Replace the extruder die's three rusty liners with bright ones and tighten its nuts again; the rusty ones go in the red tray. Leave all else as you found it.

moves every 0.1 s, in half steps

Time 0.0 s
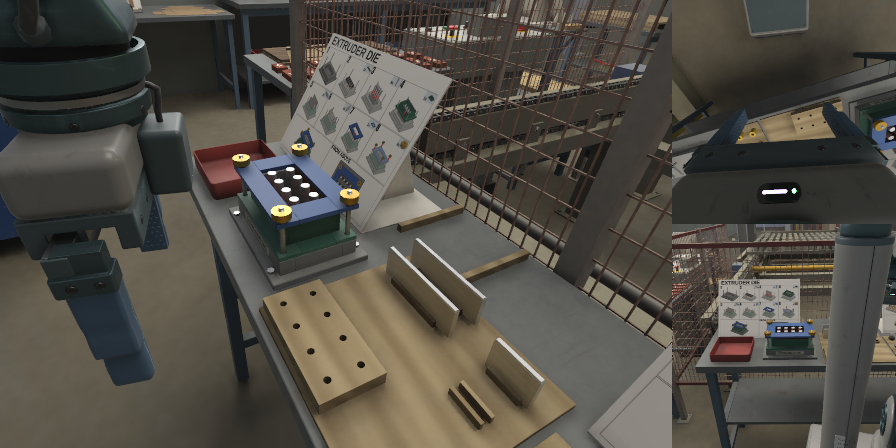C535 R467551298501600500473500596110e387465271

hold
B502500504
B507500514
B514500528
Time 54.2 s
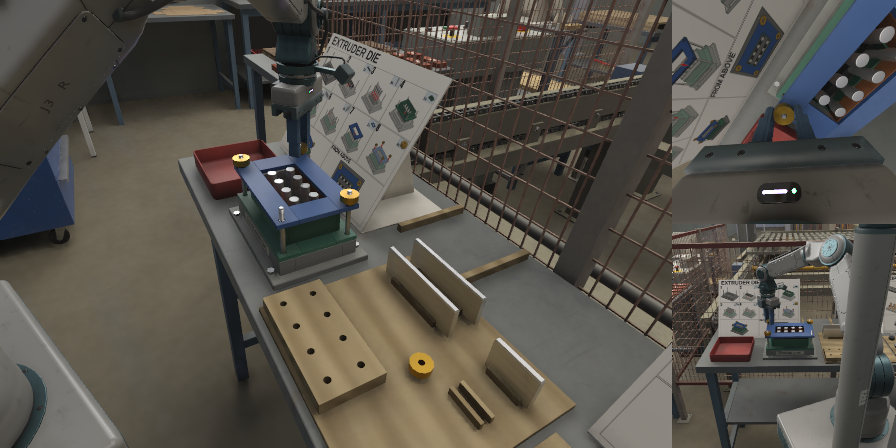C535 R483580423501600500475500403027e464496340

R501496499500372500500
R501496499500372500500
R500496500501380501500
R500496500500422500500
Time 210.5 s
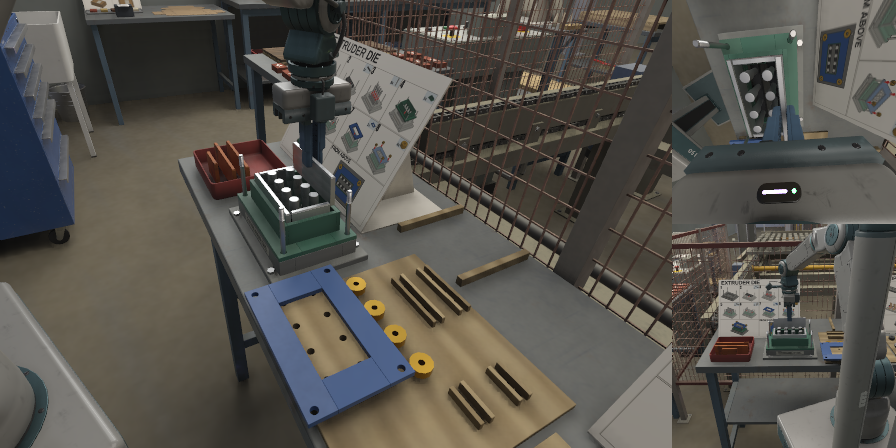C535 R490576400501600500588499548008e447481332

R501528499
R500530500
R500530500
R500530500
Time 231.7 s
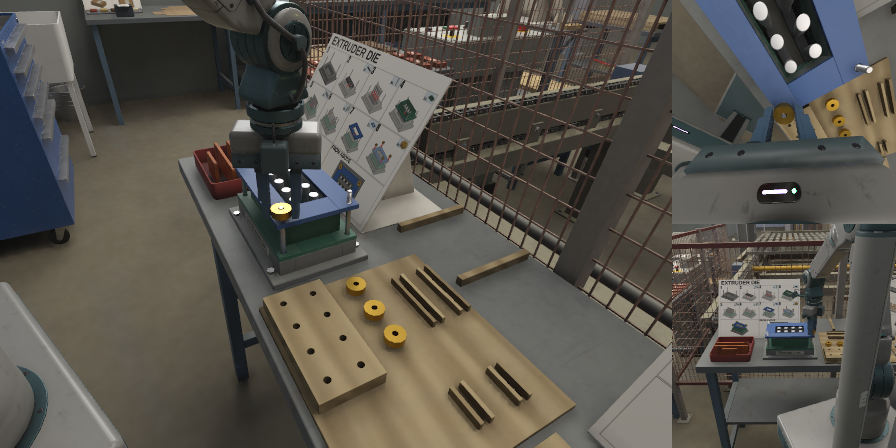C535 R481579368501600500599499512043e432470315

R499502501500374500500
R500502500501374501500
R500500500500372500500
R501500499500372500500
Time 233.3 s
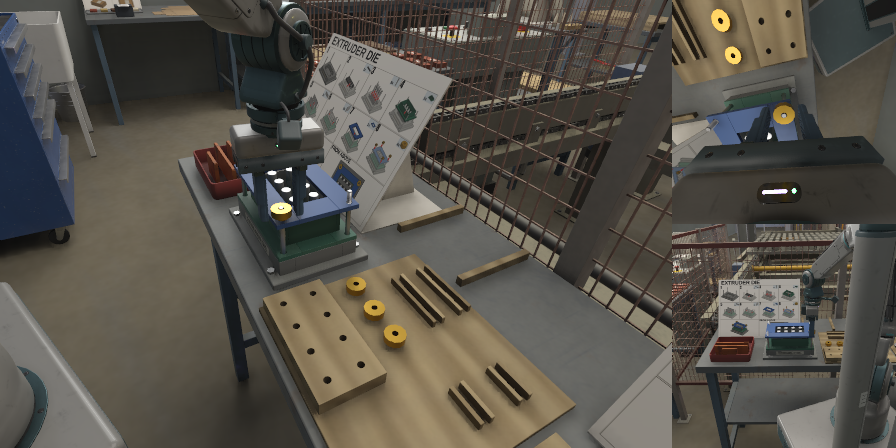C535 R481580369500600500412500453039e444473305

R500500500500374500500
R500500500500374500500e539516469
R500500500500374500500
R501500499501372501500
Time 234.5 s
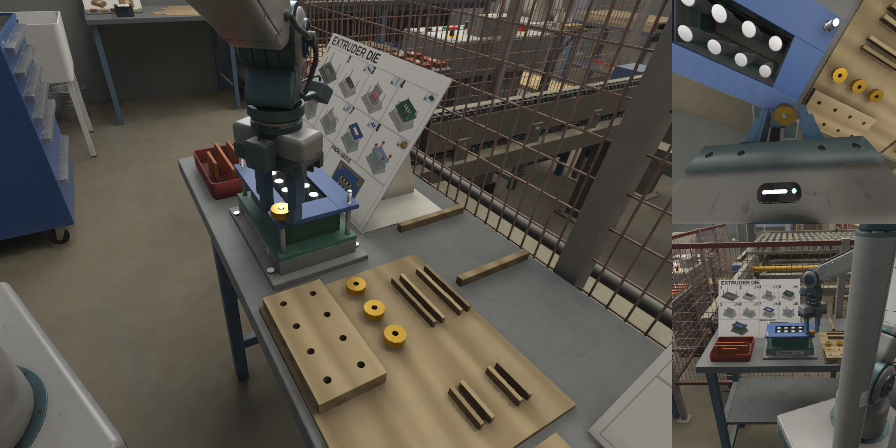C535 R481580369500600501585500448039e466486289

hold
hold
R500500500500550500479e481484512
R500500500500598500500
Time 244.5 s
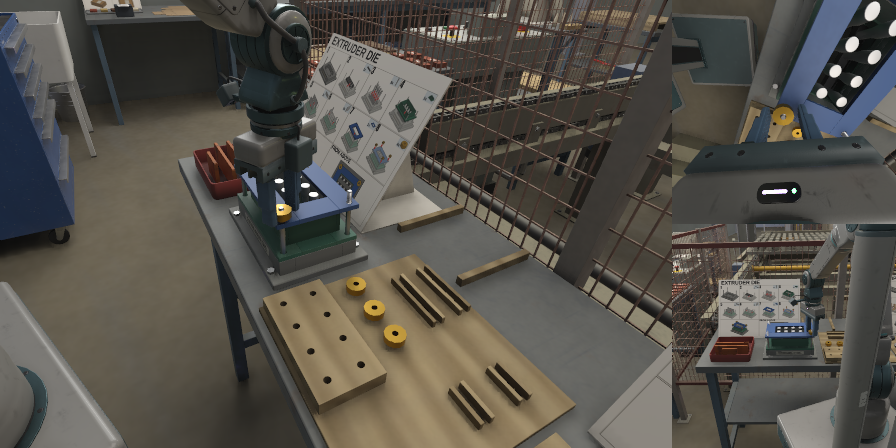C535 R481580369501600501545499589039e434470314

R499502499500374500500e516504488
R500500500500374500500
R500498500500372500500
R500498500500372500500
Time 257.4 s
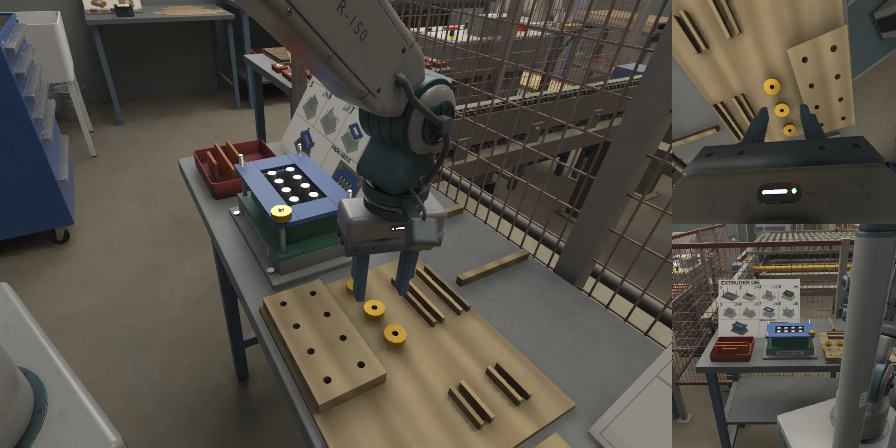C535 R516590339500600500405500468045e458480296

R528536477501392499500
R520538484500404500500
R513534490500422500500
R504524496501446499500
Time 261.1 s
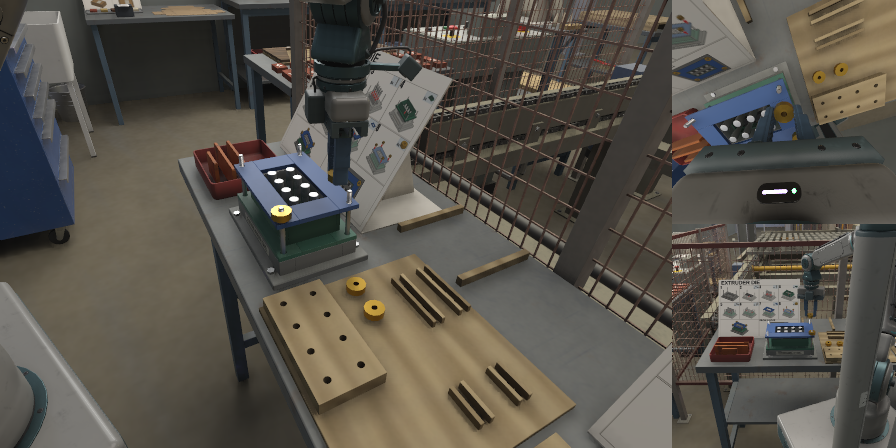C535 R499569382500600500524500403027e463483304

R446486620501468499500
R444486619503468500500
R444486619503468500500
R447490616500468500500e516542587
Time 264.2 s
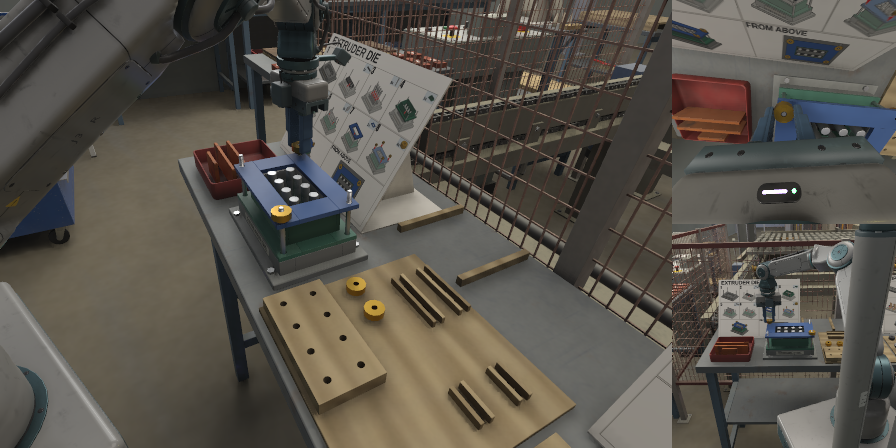C535 R483579423500600500563500423027e471502337

R500502500500598500500
R500502500500626500500e473478509
R500502500500628500500
R500502500499628501500
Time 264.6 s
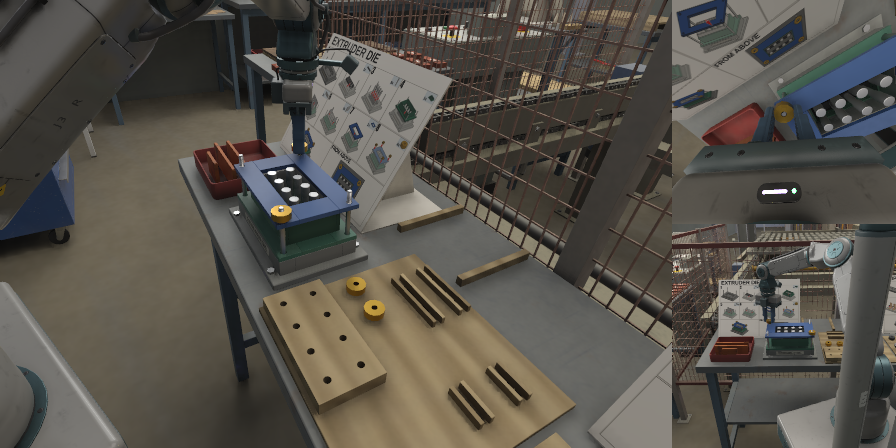C535 R483579423500600501493501400027e466498339

R500502500497628500500
R500502500497628500500
R500502500497628500500
R500502500499628501500
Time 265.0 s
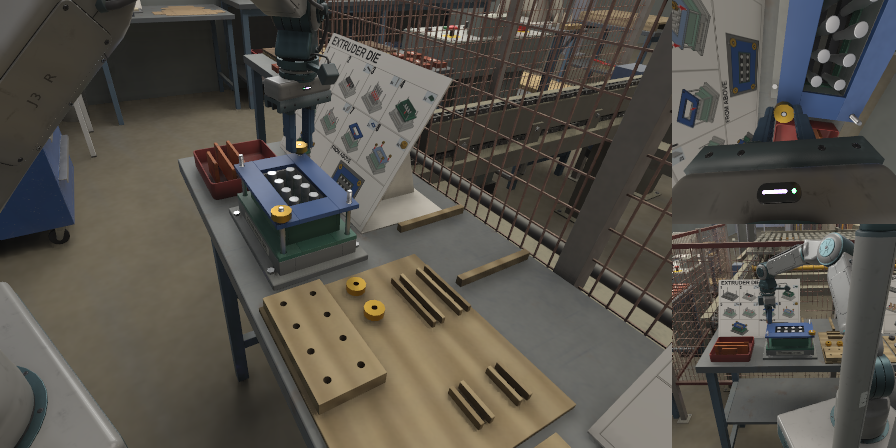C535 R483579423500600501419501442027e459494342

R501502501499628501500e476492515
R501502501499628501500
R501502501499628501500
R501502501499628501500
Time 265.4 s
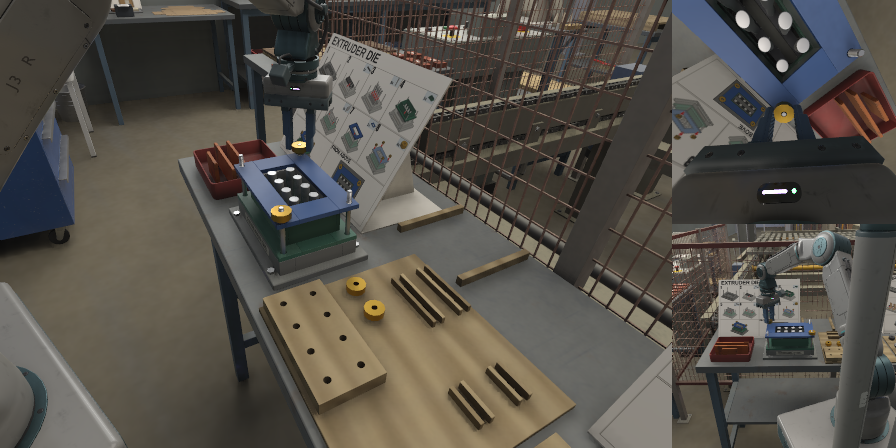C535 R483579423500600501403500526027e453491345

R500502500499630501500
R500504500499630501500
R500504500499628501500
R501504499499628501500e480498514
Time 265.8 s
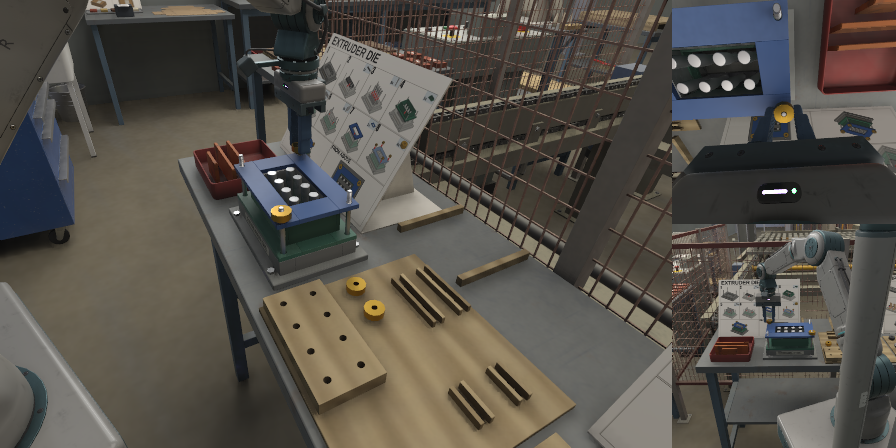C535 R483579423500600501460499591027e447490348

R501504499499628501500
R501504499499628501500
R500504500499628501500
R500504500497628500500
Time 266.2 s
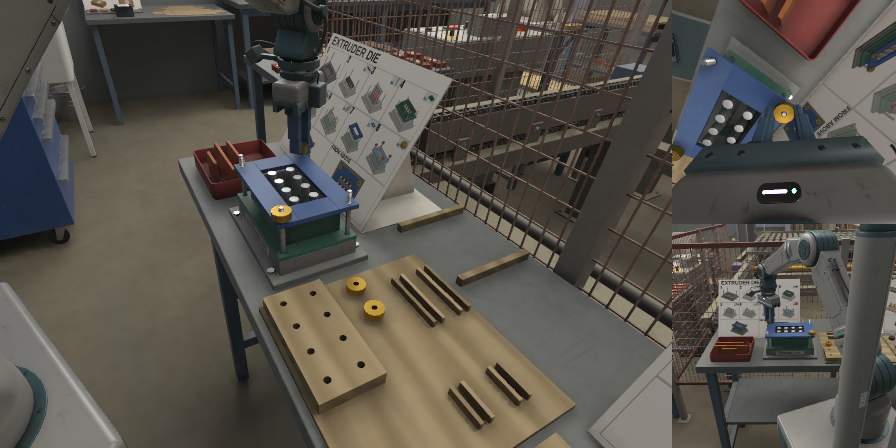C535 R483579423500600501545499589027e442489351

R500504500497628500500
R500504500497628500500
R500504500499620501500
R500504500499580501500
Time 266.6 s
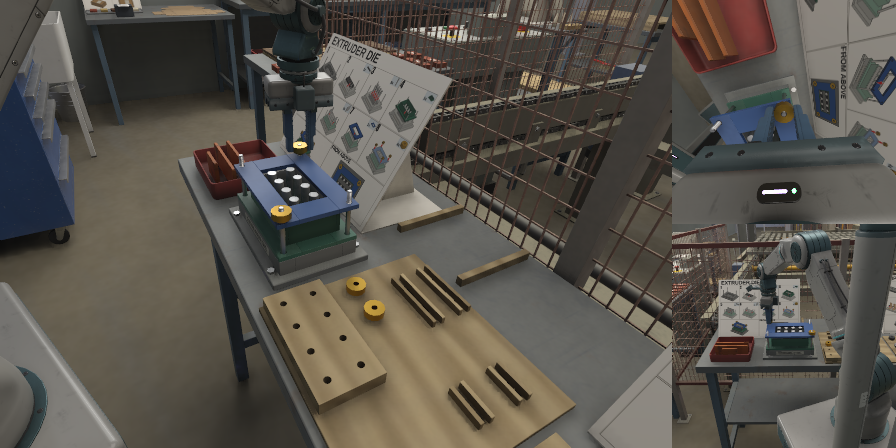C535 R483579423500600501597500523027e436489354

hold
hold
hold
R500506500500450500514
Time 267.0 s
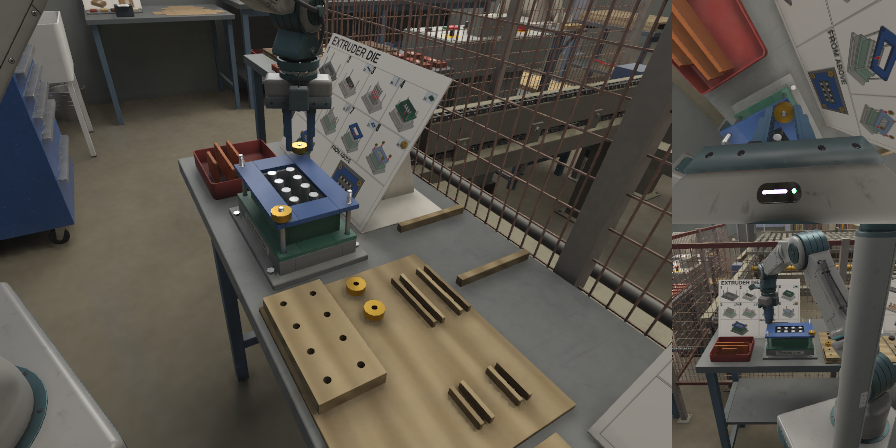C535 R483579423500600501600500508027e435489355

R501510501500402500512e529502487
R501510501500372500500
R500502500500372500500
R497498500500372500500
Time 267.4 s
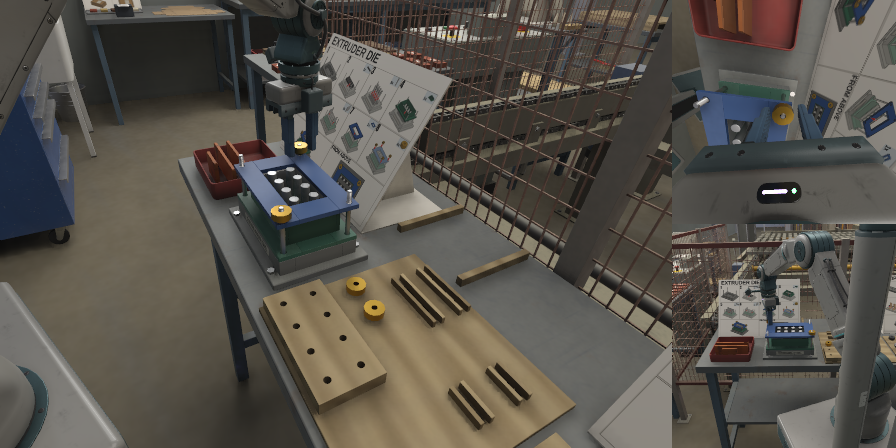C535 R483580423500600501567499574039e441490352

R497498500500372500500
R501500499500372500500
R501500499501372501500
R500500500501374501500
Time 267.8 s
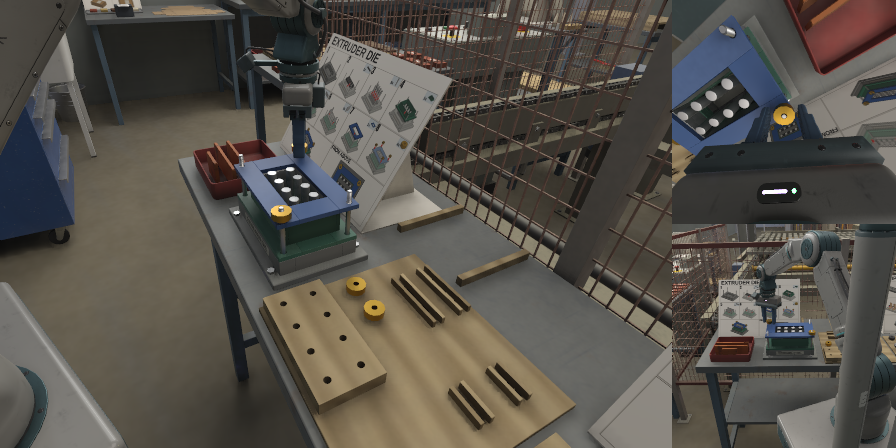C535 R483580423500600500485500599039e446490349

R500500500500374500500
R500500500500372500500e533508483
R500500500500372500500
R501500501501374501500
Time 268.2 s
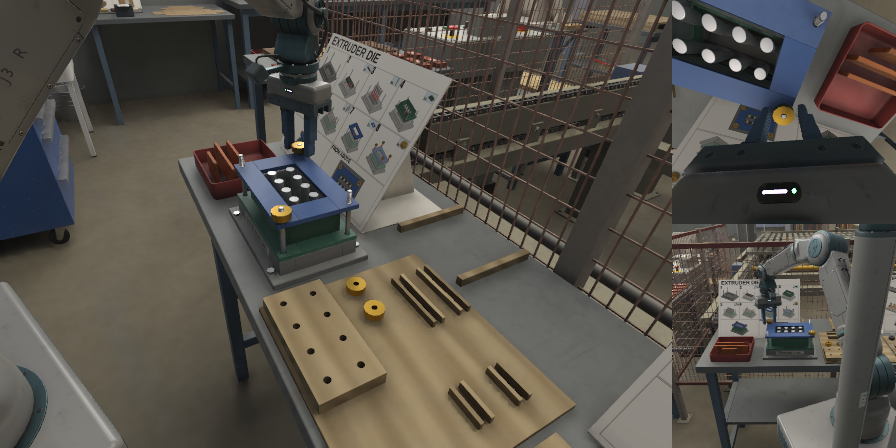C535 R483580423500600500415500552039e452491346

R500500500501374501500
R499500499500372500500
R500500500501372499500
R499500501501372499500
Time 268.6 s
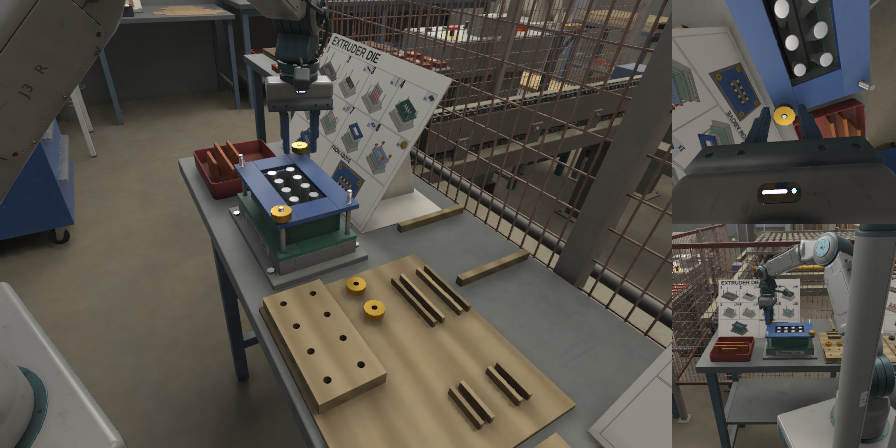C535 R483580423500600500405500467039e457493343

R500500500501374501500e536518483
R501500499500374500500
R501500499500374500500
R500500500500372500500
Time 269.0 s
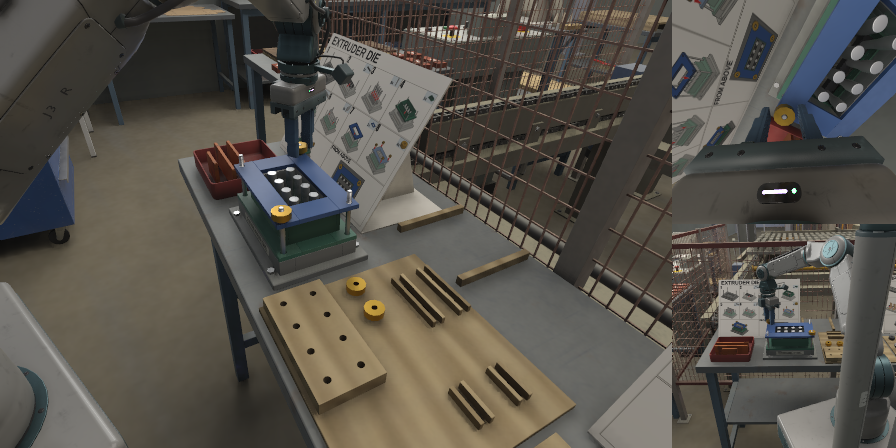C535 R483580423500600500464500407039e464497340

R499500501501372501500
R500500500501372501500e536526485
R500500500501374499500
R500500500501374499500
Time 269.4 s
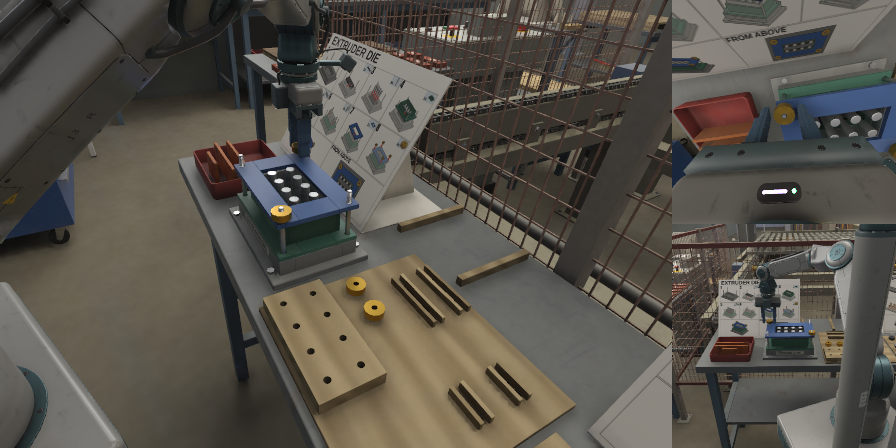C535 R483580423500600500549500413039e471502338

R500500500500380500500
R501500499500420500500
hold
hold
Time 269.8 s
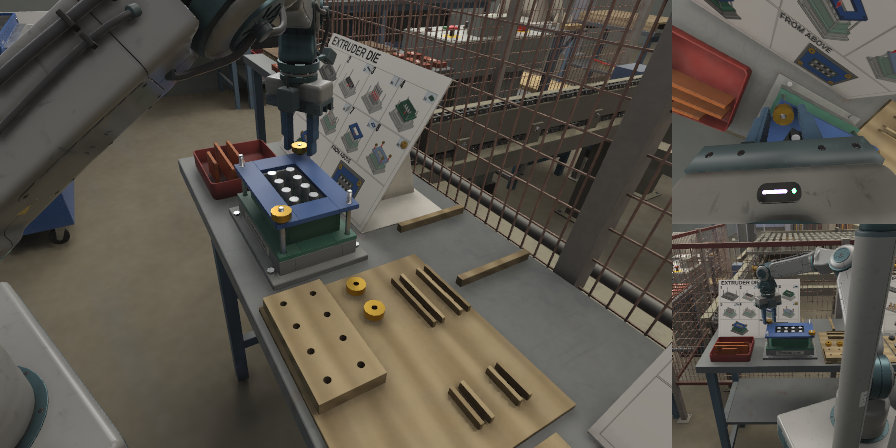C535 R483580423500600500589500454039e474505337

hold
R500500500
R500500500500526500479
R500500500500572500500
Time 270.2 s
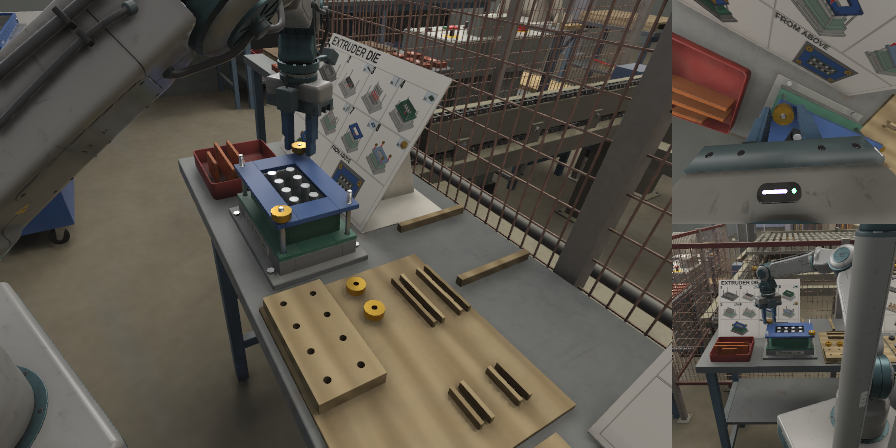C535 R483580423500600501583500444027e474504337

R499500501500610500500e479480506
R500500500499626501500
R500500500499628501500
R500500500500628500500
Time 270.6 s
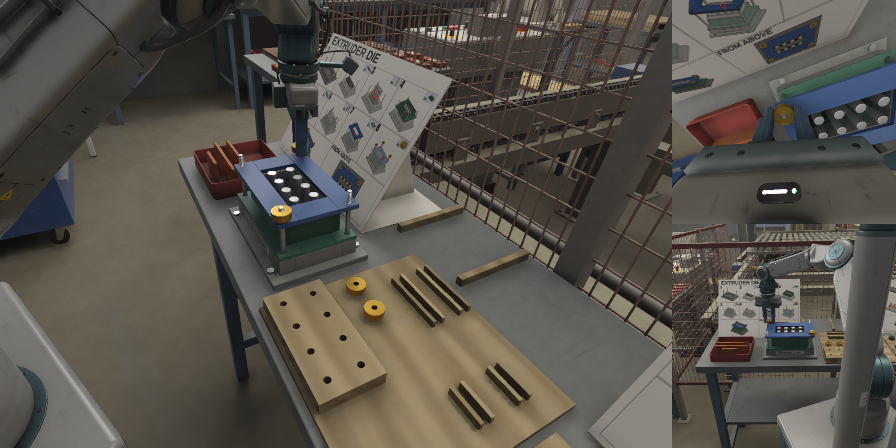C535 R483580423500600500512500401027e469500339

R500500500500628500500
R500500500499628499500
R500500500499628499500
R500500500499626501500e473486512
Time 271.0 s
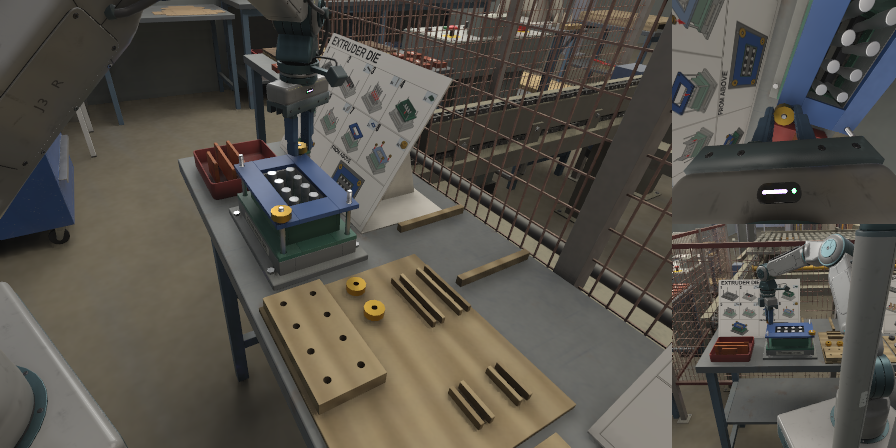C535 R483580423500600501431501428027e462495341

R500500500499626501500
R500500500499628501500
R500500500497628500500
R500500500497628500500
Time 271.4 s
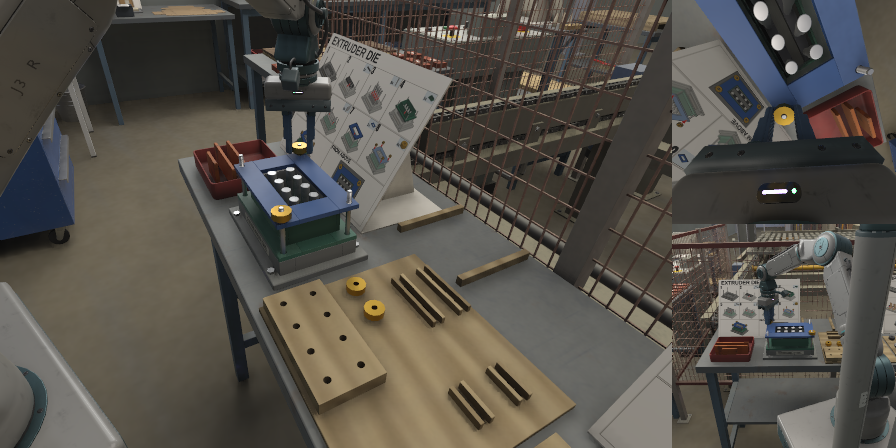C535 R483580423500600501400500507027e455492344

R500500500499626501500
R501502501499626501500e477494514
R501502501499628501500
R501502501499628501500
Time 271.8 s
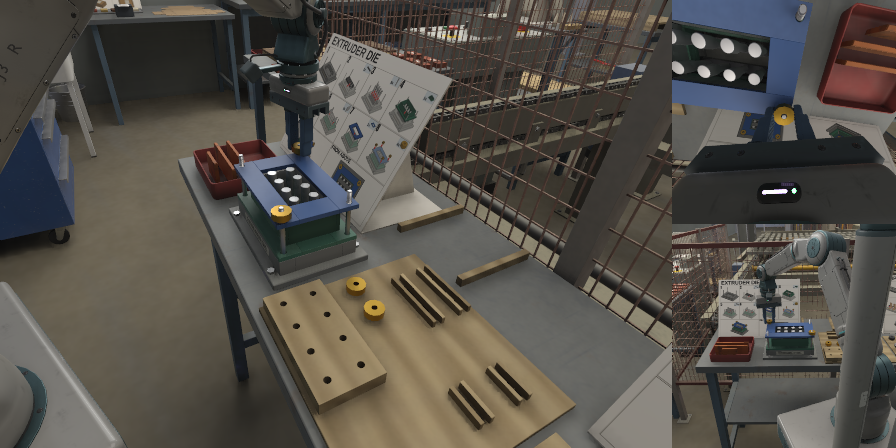C535 R483580423500600500442500581027e450491347

R501502501500628500500
R501502501500626500500
R501502501499628501500
R501502501499628501500
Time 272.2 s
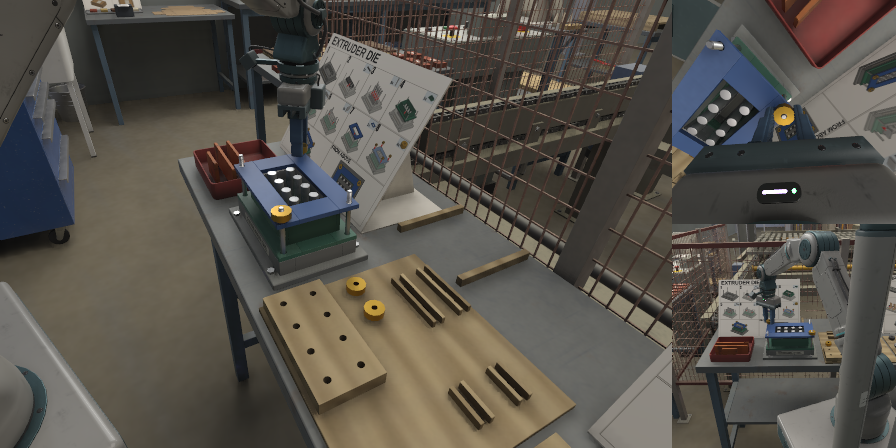C535 R483580423500600501525499597027e444490350

R500502500499628501500e478500512
R500502500497626500500
R501502499497626500500
R501502499497628500500
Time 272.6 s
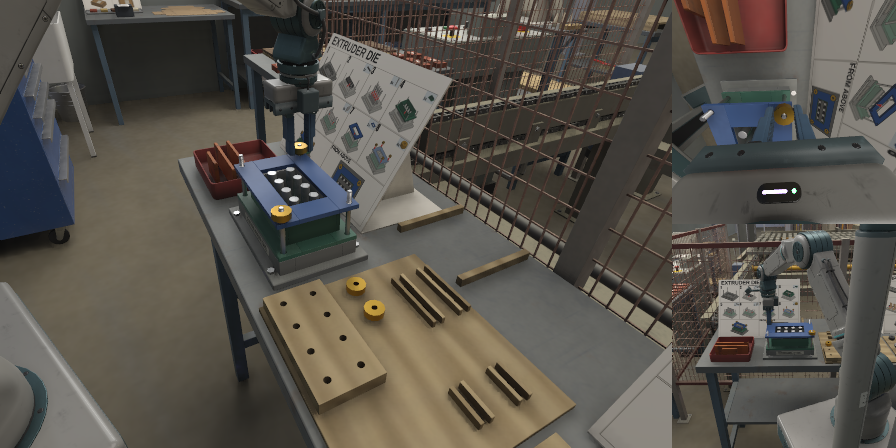C535 R483580423500600501590499543027e439489353

R501502499499602501500
R500502500499554501500
R500502500499516501500
hold
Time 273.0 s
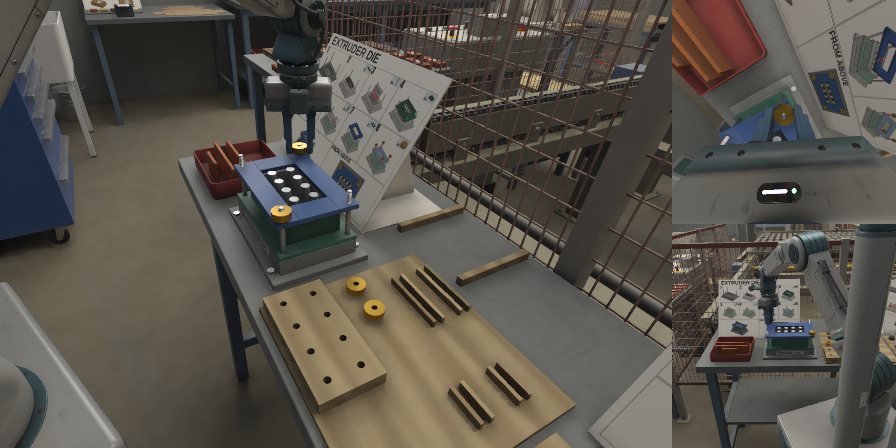C535 R483580423500600501600500509027e436490355

hold
R500502500499452501515
R500502500500402500512
R501502499500374500500
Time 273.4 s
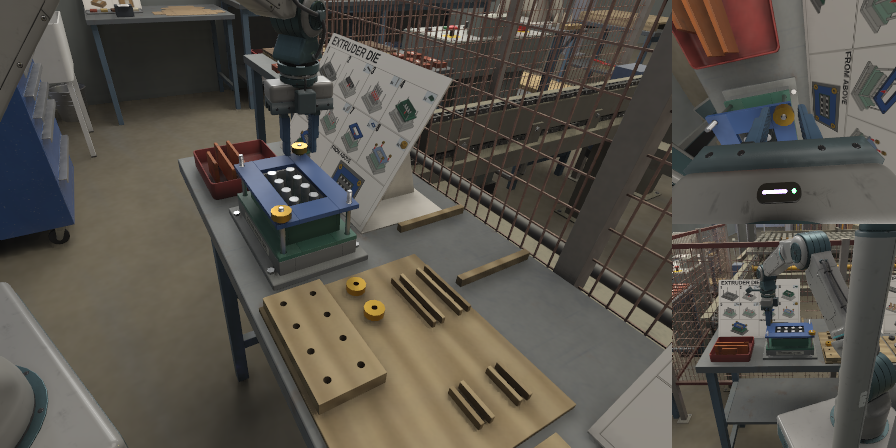C535 R483580423500600501587500548039e438490354

R501498499500372500500
R500498500500372500500e532500481
R500500500500372500500
R500500500501372501500
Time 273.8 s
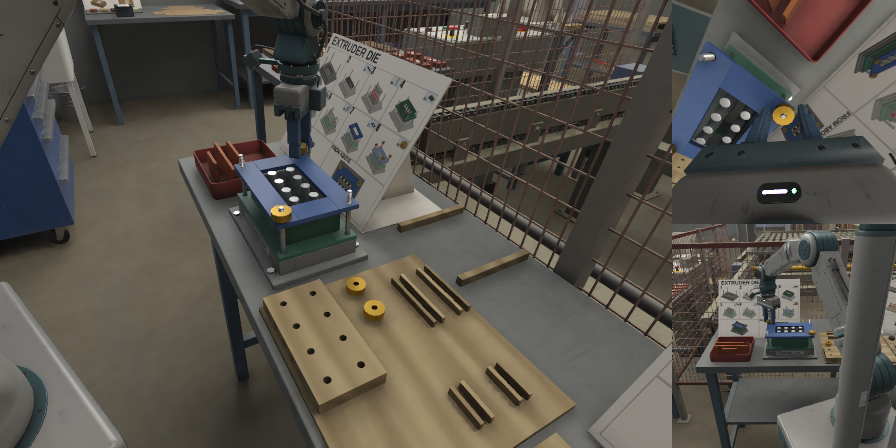C535 R483580423500600500518500598039e444490351

R500500500501374501500
R500500500500374500500
R499500499500374500500
R499500499500372500500
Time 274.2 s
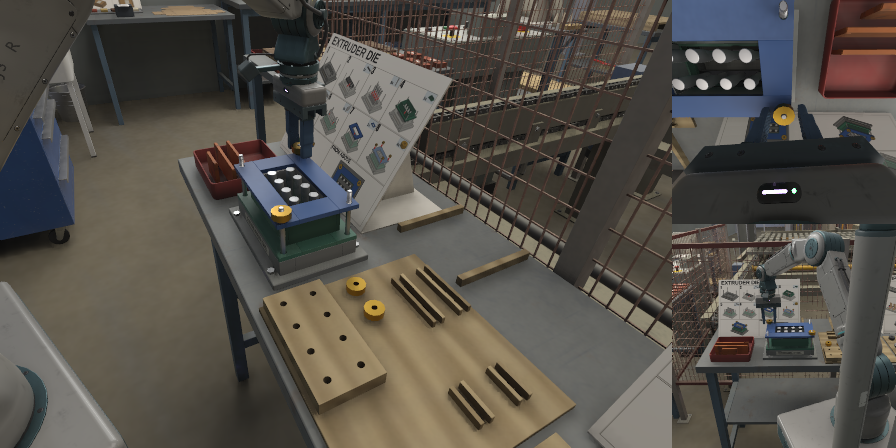C535 R483580423500600500436500577039e449491348

R500498500501372501500
R500498500501372501500e534510481
R500500500503372500500
R500502500501374499500
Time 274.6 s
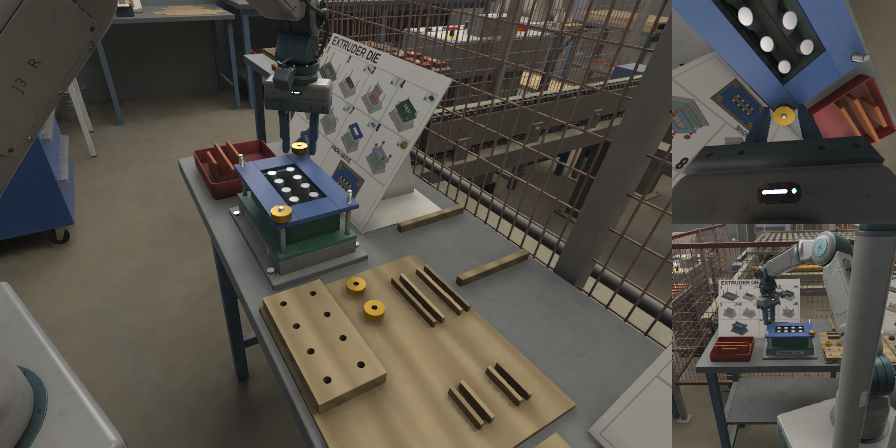C535 R483580423500600501400500500039e455492344

R500500500501374499500
R500498500500374500500
R501500499500372500500
R500500500500372500500e536522485
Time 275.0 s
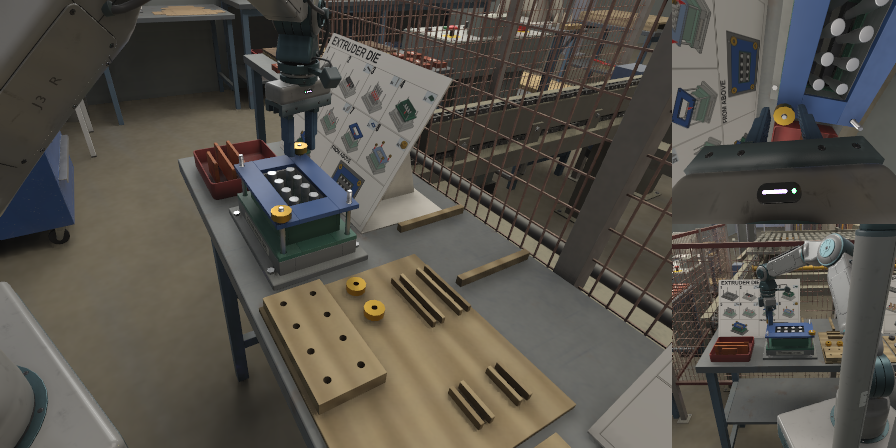C535 R483580423500600500436500423039e461495342

R499500501500372500500
R500500500500374500500
R500500500501374501500
R500500500501372501500
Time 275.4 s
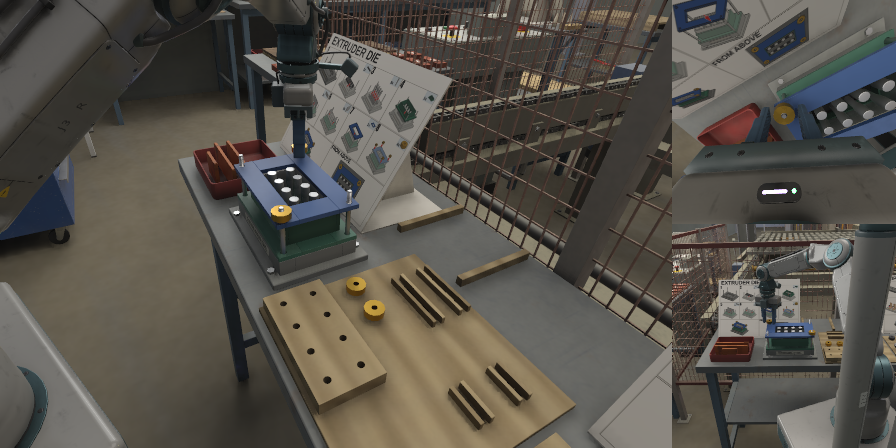C535 R483580423500600500518500402039e467499339

R501500499500372500500
R500500500501374499500
R500500500501382499500e531528490
R500500500501422501500
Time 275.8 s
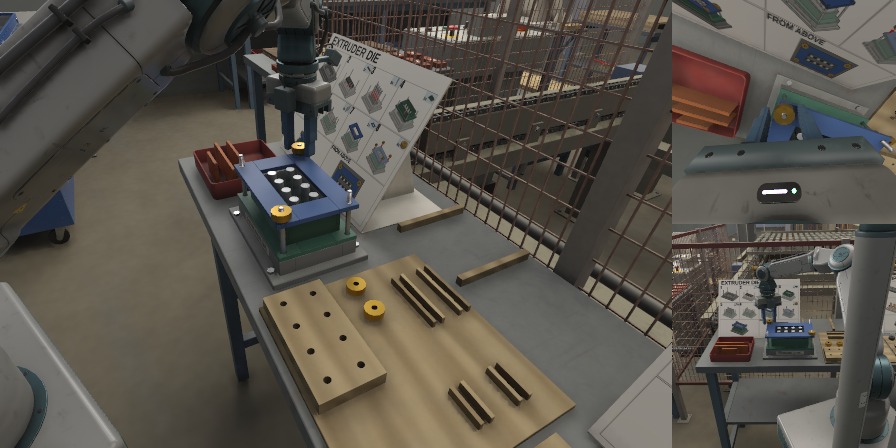C535 R483580423501600500585500448039e473504337

R500500500500466500500
R500500500500494500500
hold
hold
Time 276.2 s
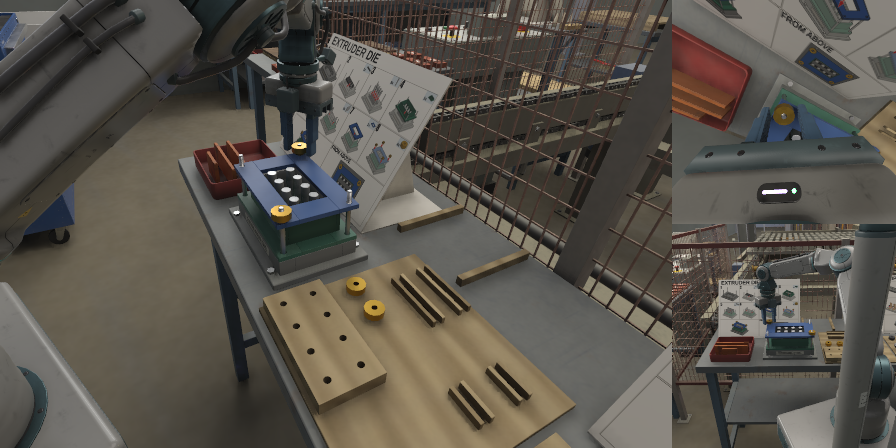C535 R483580423500600501589500454039e475505337

hold
R499500499500550500479
R500500500500598500500
R500500500500626500500
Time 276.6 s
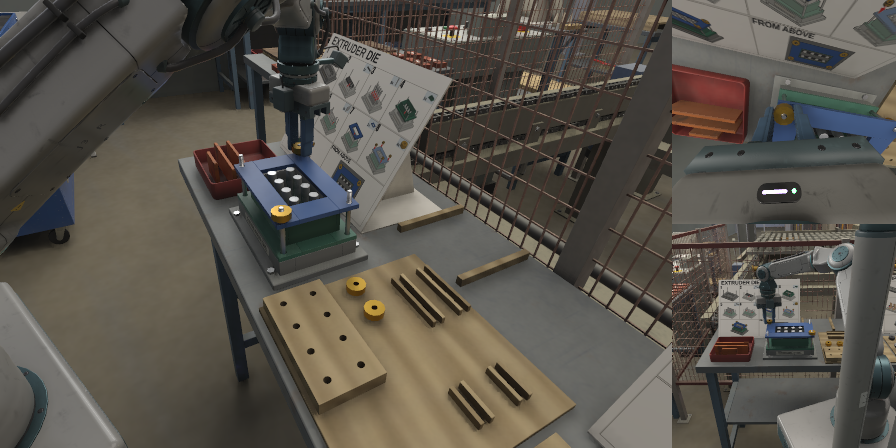C535 R483580423500600501562501421027e472503337

R500500500499626501500
R500500500499628501500
R500500500497628500500e473480512
R500500500497628500500
